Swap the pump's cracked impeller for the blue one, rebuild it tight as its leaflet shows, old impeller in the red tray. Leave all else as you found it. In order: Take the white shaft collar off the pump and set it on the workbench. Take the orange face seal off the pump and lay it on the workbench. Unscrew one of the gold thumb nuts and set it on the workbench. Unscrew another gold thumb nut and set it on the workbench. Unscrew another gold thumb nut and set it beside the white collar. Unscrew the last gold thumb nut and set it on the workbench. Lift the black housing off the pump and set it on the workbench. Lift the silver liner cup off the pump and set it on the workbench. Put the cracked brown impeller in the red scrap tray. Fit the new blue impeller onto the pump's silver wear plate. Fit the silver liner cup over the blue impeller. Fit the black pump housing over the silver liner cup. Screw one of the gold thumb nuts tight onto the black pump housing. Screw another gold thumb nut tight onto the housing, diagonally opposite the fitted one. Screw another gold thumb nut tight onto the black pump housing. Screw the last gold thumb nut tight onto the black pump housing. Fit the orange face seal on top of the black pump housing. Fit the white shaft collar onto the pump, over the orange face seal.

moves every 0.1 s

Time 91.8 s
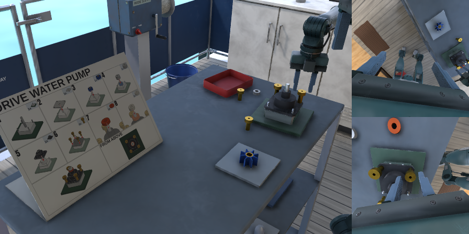C532 R607635513499600500597500475038e660582567 L582562403500600500491500600110e628541354

R500511501
R500506500
hold
hold
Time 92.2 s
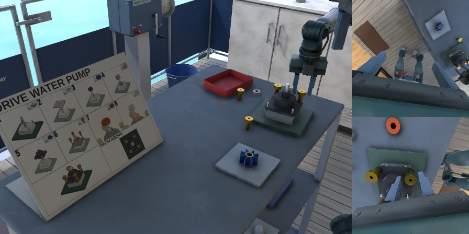C532 R607637513500600500597500475038e660582567 L582562403500600500491500600110e628541354

R500500500500500501462
hold
hold
hold
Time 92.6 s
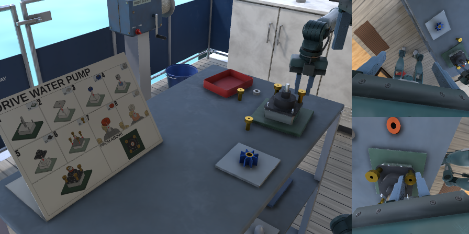C532 R607637513499600500597501475026e660582567 L582562403500600500491500600110e628541354

hold
hold
R500500500500475499500
R500500500500450499500
R500500500500441499500
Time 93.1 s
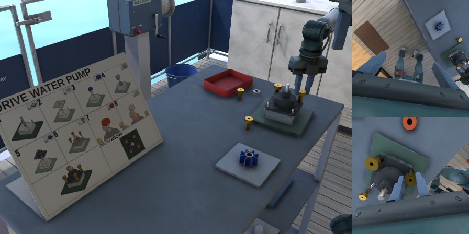C532 R607637513499600500598501522026e660582567 L582562403500600500491499600110e628541354

R500500500500440499500e499498501
R501500500500441499500
R501500500500440499500
R501500500500440499500
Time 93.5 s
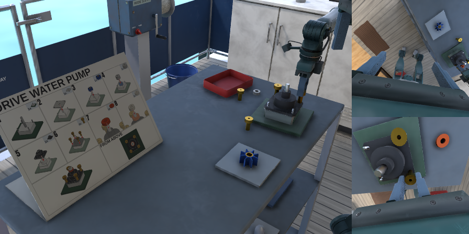C532 R607637513499600500544501590026e660582567 L582562403500600501491499600110e628541354

R501500500500440499500
R501500500500441499500
R501500501501440499500
R501500501501440499500
